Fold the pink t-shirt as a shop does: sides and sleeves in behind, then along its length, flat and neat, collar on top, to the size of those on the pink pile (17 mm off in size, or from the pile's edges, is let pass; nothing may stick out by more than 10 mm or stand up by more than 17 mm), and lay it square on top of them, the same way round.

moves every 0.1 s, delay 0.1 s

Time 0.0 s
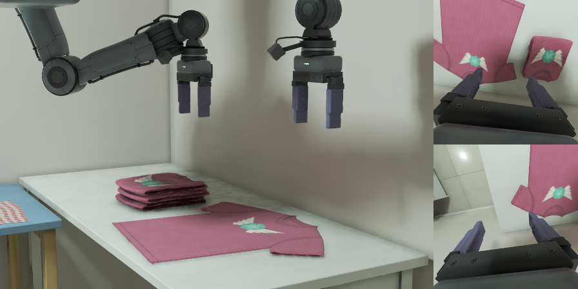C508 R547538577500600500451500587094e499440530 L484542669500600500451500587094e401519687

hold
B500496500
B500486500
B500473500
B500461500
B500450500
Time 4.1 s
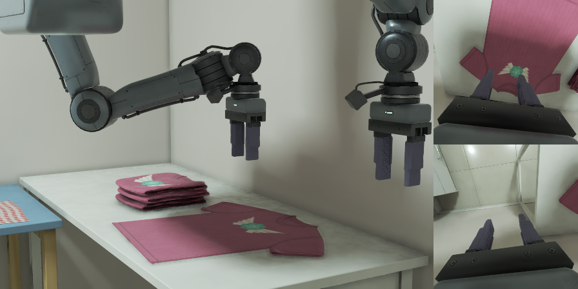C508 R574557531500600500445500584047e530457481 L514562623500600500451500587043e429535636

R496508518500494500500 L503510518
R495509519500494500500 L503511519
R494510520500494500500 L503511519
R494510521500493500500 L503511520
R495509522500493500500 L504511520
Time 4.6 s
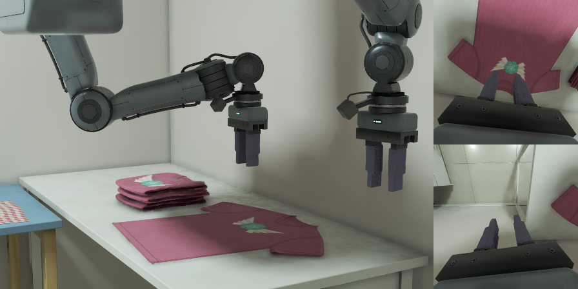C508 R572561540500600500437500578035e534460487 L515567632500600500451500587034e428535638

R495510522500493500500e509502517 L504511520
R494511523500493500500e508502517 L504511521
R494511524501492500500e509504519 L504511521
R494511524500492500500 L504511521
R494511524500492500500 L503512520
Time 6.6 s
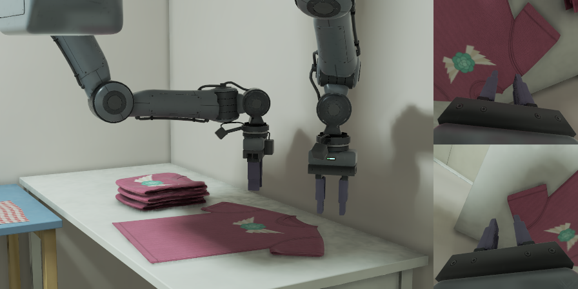C508 R557587596500600500404500527035e544474536 L522591674500600500522500597034e435532648

R495510521500493500500 L502506512500515500500
R495509520500493499500 L502506511500515500500
R495508519501494499500 L502505510500514500500
R495509518501495500500 L502505509500513500500
R496509517500495500500e493505521 L502505509500512500500
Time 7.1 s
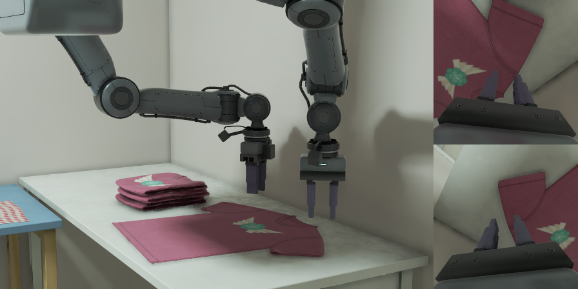C508 R555591606500600500401500516035e541478548 L523594679500600500546500589034e438530653

R496507517500495500500e493502520 L501505509500511500500
R496506516500495500500 L501504508500511500500
R497506513500495500500 L501503506500510500500
R497506511500496500500 L501503505500508499500
R498503507 L501502503500505500500
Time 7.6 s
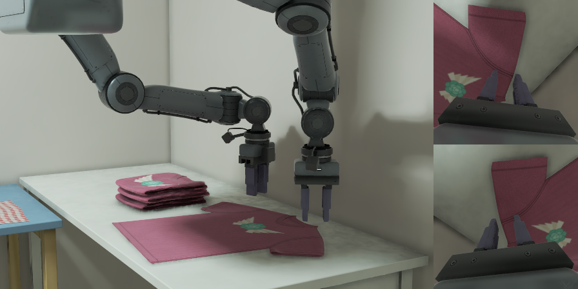C508 R552596615500600500400500506035e537481558 L524596684500600500565500576034e441527658

L500500501500502500500
R501500500
hold
L500501500
R500504500 L500504500
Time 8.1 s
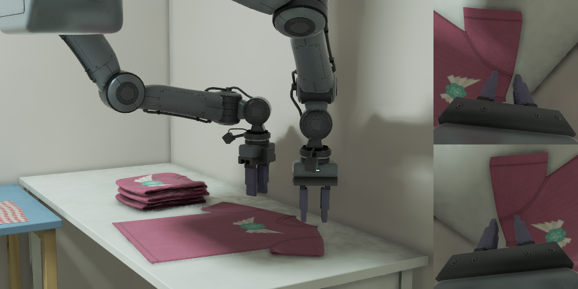C508 R552596616500600500400500505035e536482560 L524596684500600500568500574034e441527659

R501508499 L500508500
R500512499500499500500 L500511500
R500514500 L500513500
R500515500 L500515500
R500514500 L500515500
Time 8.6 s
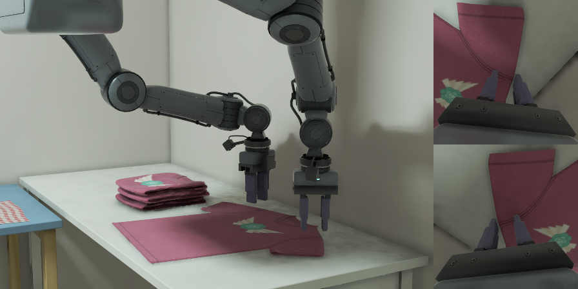C508 R552601616500600500400500504035e534485561 L524601684500600500568500574034e441526660

R500512500 L500512500
R500511500 L500510500
L500506500
R500502500
hold
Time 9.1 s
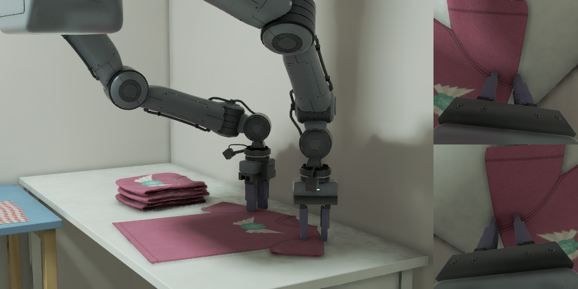C508 R552607616500600500400500504035e531489564 L524607684500600500568500574034e443525661

R500501500500500499497
R500501500500500499490
R500501500500500500497
hold
R500501499500500500510
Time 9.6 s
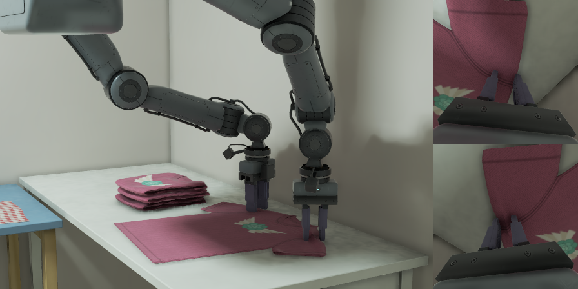C508 R552607617500600500400500504025e531489564 L524607684500600500568500574034e443525661

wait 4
R499502499 L499502500
hold
hold
R499503499 L499503500
hold
hold
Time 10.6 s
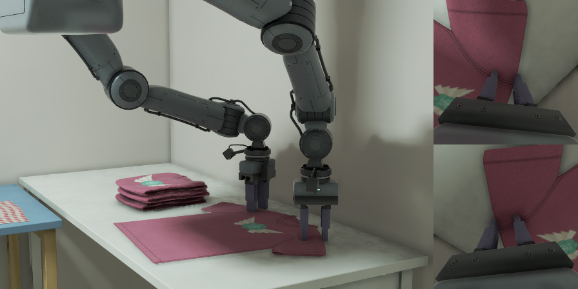C508 R552607616500600500400500504035e531489564 L524607684500600500568500574034e443525661

L499502499
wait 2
R499502499500500499497 L499503499500500500497
L499503499500500500496
L499503499500500500508
R499503499500500500508
R499503499499500500497 L499502500500500500497
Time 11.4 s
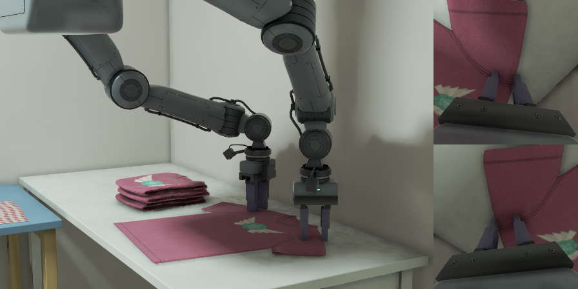C508 R552607617500600500400500504032e531489564 L524607684500600500568501574030e443524661

R499502499
hold
R499502499500501499508 L498503499
L498503499501500500497
R500502499500500500497
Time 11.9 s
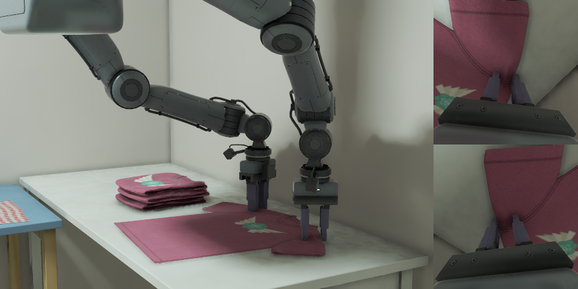C508 R552607617500600500400500504029e531489564 L524607684500600499568501574028e443524661

L499503500500500500497
R499503499
L499503499500500500497
R499502499500500500508 L498503499
R500502499500500499497 L498503499500500500497
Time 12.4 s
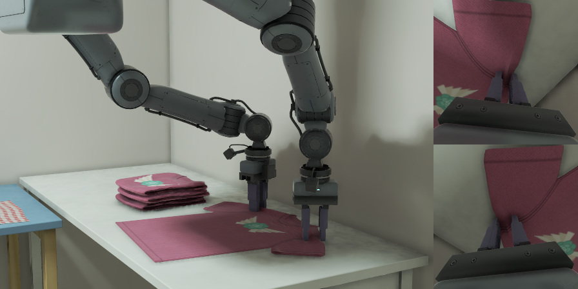C508 R552607617500600500400500504026e531489564 L525607684500600500567501574019e443524661

hold
L499503500500500500497
R500503499500500500508
R499503499500500500508 L498503500500500500497
R500502498500500500497
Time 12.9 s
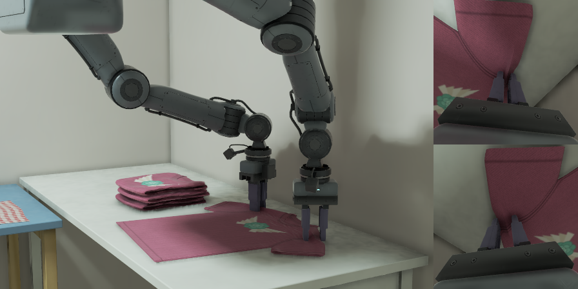C508 R552607617500600500400500504023e531489564 L525607684500600499567501574014e443524661

L498503500501500500497
R499503499499500499497
L498503499500500500497
R499503499500500500497
R499503498500500500497
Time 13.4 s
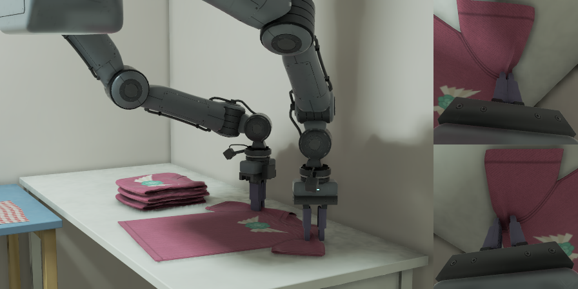C508 R552607617500600500400500504024e531489564 L525607684500600500567500574004e443525661

hold
hold
R499502499500500500497 L498503499500500500508
R500502498500500500497
R499503498500500500497 L498504500
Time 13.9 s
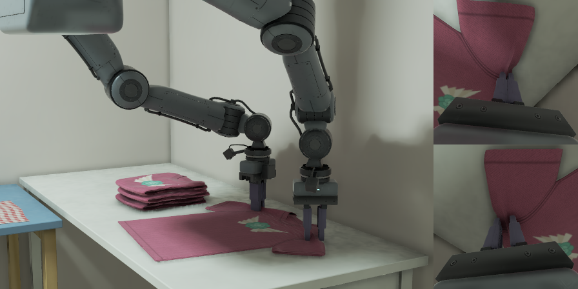C508 R552607617500600500400500504021e531489564 L525607684500600500567500574004e443525661

hold
R500502498499500499497 L498503499
hold
R499503499500500500497
L498503499500500500508
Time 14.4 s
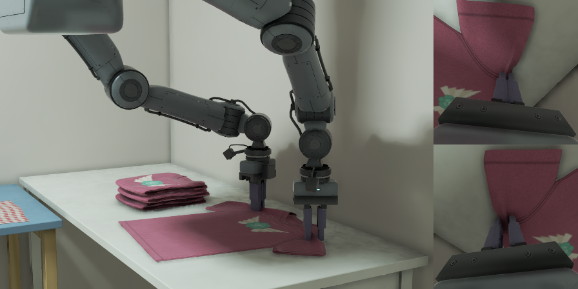C508 R552607617500600500400500504018e531489564 L525607684500600500567500574005e443525661

R500502498500501500497
hold
hold
R499502498499500499497 L498504499
R499502498499500499497
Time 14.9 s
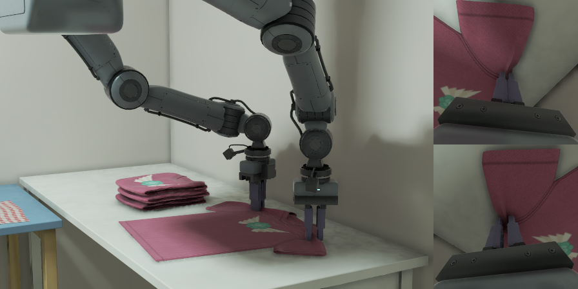C508 R552607617500600500400500504009e531490564 L525607684500600500567500574005e443525661

R500502498500500500500 L498503499
hold
hold
hold
hold
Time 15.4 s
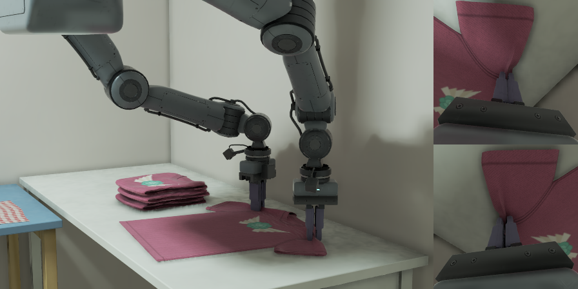C508 R552607617500600500400500504009e531490564 L525607684500600500567500574005e443525661

hold
L498504499
hold
R499503498
R499503498499500500496 L498503499
R500502498499500500497
hold
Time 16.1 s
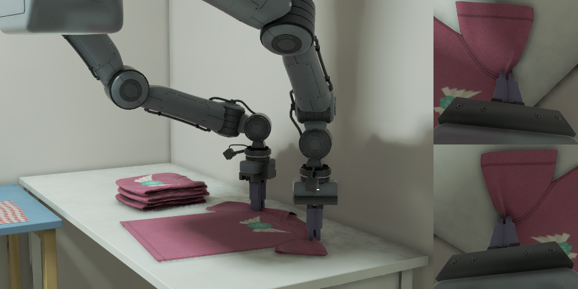C508 R552607617500600500400500504004e531490564 L525607684500600500567500574005e443525661

R500502498500500499508
hold
R499503498500500500508 L498504499
hold
R499502498 L498503499
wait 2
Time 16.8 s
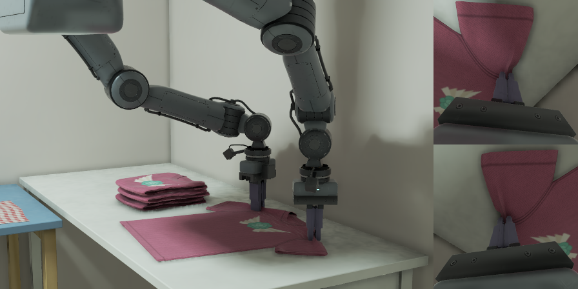C508 R552607617500600500400500504005e531490564 L525607684500600500567500574005e443525661

R499503498
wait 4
R500498498501498499504 L499498499500501499504
R500492498502496497500 L499493500501502497500
R500487498503496496500 L499488500501503495500
R500484500504495496500 L500485501501504494500
R501483501504495496500 L501483500501504494500
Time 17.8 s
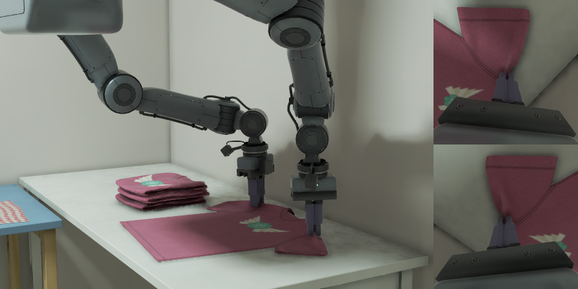C508 R552603616505600504400505499005e534487559 L524603684506600501570496571004e439527660

R501482500504494495500 L502482499501504494500
R501481499505493495500 L502481500501504493500
R502480499505493495500 L501480500501504493500
R502479499505493494500 L501480499501505492500
R502478500506493494500e509482481 L501478499501505492500
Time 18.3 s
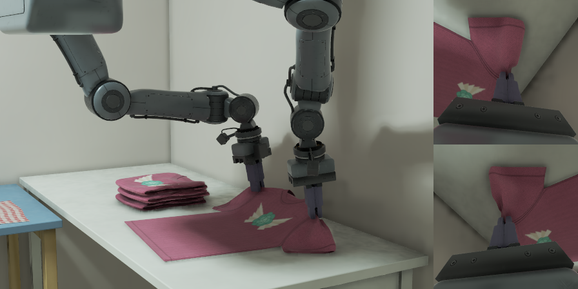C508 R553594616512598513402513489004e540479549 L525594684517599502573486566004e432531657

R503478499506492493500 L500477498502505491500
R504476499506492492500 L501476497502505490500
R504475500507491492500 L500476497502506490500
R505474500507491492500 L500475497502506490500
R506474499507491491500 L500474496502506489500
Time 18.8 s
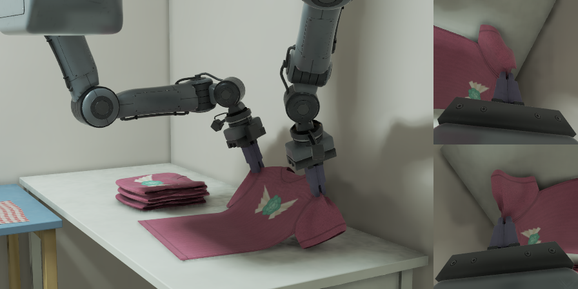C508 R555579616523593529408530476004e544470537 L525579683536593502576469557004e426535652

R507474500507491491500e502485478 L500473495502506489500
R507473500507491491500e501485478 L499473495503506489500
R507472500508490491500e500485475 L500473495503506489500
R507473499508490491500e499487473 L500473495502507489500
R507472499507490491500e497495469 L500472495502507489500e501501484
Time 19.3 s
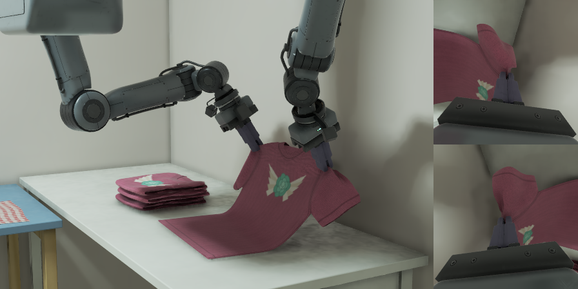C508 R558564616531583546420549466004e546462524 L525564680555583501574451546004e421537645

R506471499507491491500e495501467 L501471496503506489500e501501486
R505471499507493491500 L501472497503505489500
R504471499506496491500 L501472497503503490500
R503472500505498492500 L502471498504501491500
R503472499505499492500 L502471498504500492500
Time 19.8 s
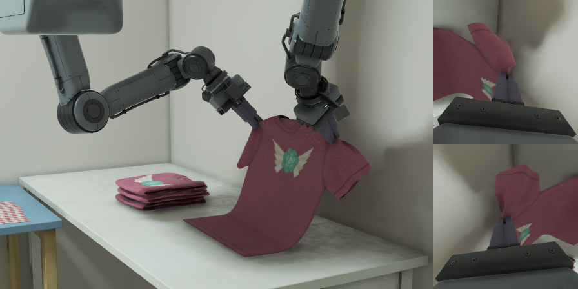C508 R561550615537572559433564463004e543459509 L525550678569572500567436537004e421538639

R503472499505500492500 L502472498504500492500
R504472499505500492500e496493488 L502472498505500492500e494501496
R504473499504500492500 L502473499505500492500
R503473499504500492500 L502473498504500492500
R502474499504500492500 L502473499504500492500
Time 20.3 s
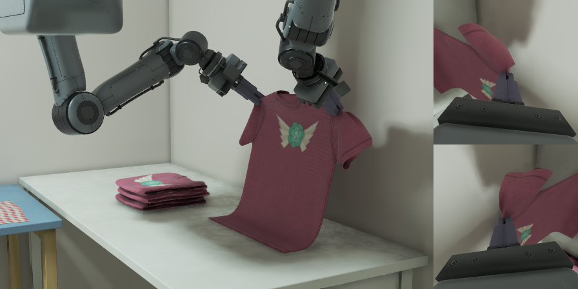C508 R563533615547559565445578469004e541456501 L526533677580559506555422531004e418538638

R502475499504500493500 L502474500504500493500
R502475499504500493500 L502475500504500493500e498500498
R502476499504500493500 L503476499503500493500
R502477499504500493500 L502478499503500493500
R502478499503500494500e496496493 L502478500504500494500
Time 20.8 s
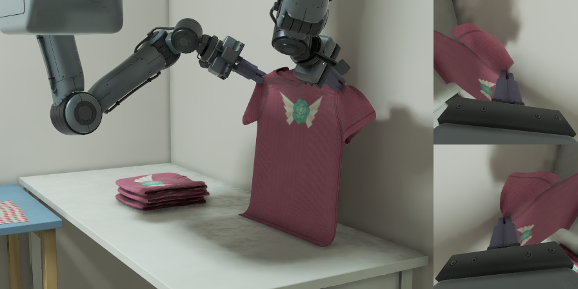C508 R564519614554548569456586475004e538454495 L528519676587548510544414525004e417538638

R501480500503500494500e498495495 L502480500504500494500
R501481500503500495500 L503481500503500494500
R501483499503500495500 L502482501502500495500
R501484499503500495500 L502484501502500496500
R501486499502500496500 L502486500502500496500
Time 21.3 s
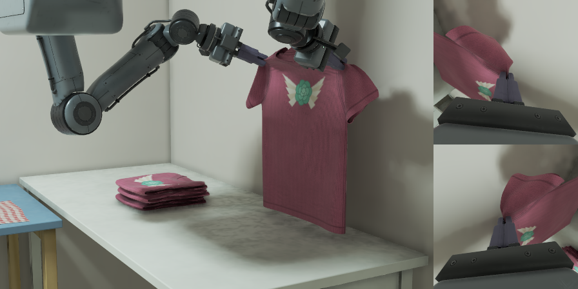C508 R564509614558538572465592480004e537453491 L529509677592538512536409520004e417538639

R501492499 L501492500
hold
hold
hold
hold
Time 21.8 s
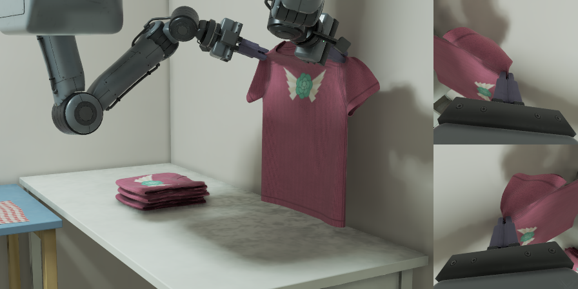C508 R564506613559536572467593481004e536453490 L529506677593536512533407519004e418538639

hold
hold
L500499500
hold
hold
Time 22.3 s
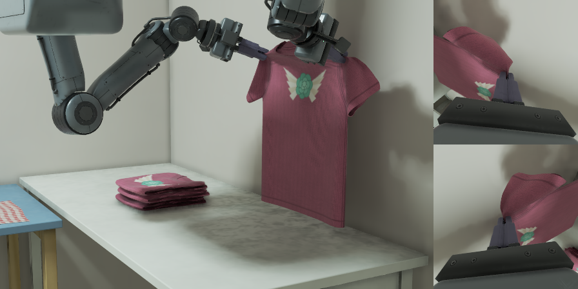C508 R564506613559536572467593481004e536453490 L529506677593536512533407519004e418538639

hold
hold
hold
hold
hold
hold
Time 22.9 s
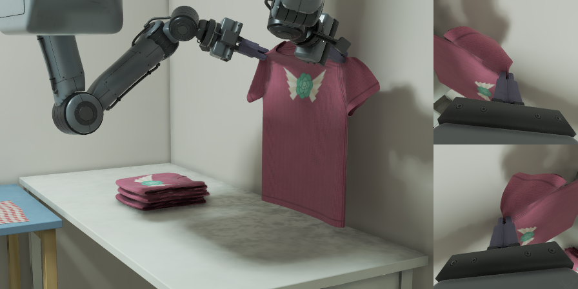C508 R564506613559536572467593481004e536453490 L529506677593536512533407519004e418538639

hold
hold
R496503498 L496503498
R492506496 L492506496
R489508494 L489508495
R489508494501500499500 L489508494501500499500
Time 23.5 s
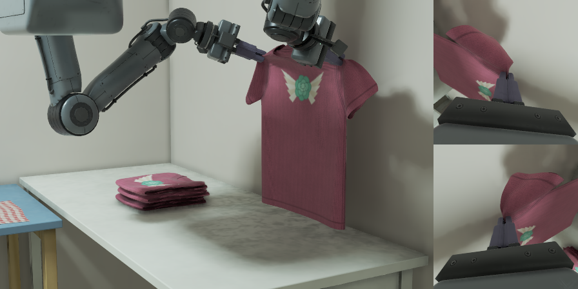C508 R562508612559536572467592481004e535454489 L527508675593536513533408519004e415539638

R489509494e496515494 L489509494e481501485
R487510493e496515494 L487510493
R487511493 L487511493
R487511493 L487511493
R486512493e497516497 L486512493
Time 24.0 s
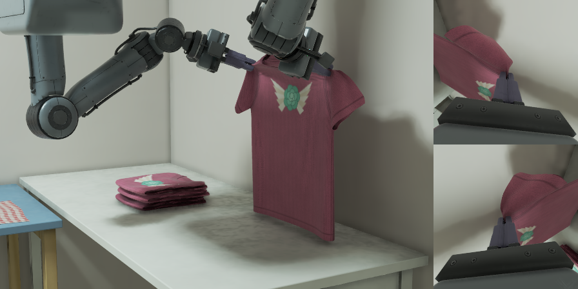C508 R556513609559535572468593482004e534460486 L521513672593535513532407518004e405540631

R486513492e496519497 L485513492
R485514491e495517496 L484514492
R485514491 L484514492
R485516492500501501500 L485515492500500501500
R484516492 L485516492
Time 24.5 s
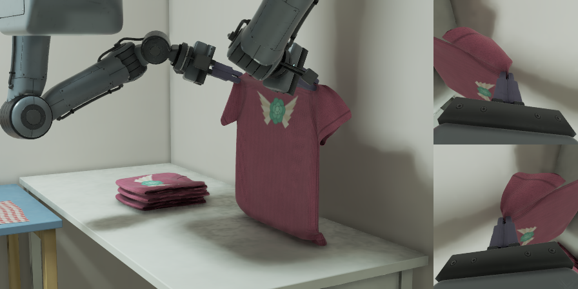C508 R547521604560535572467593482004e532469485 L512521667593535513533407518004e393538622

R483517492 L484517491
R483518491e494520498 L483518490499500500500
R483519490500500500500e492520496 L483519491
R483520490 L483519491500500501500
R483520491500500501500 L483520491
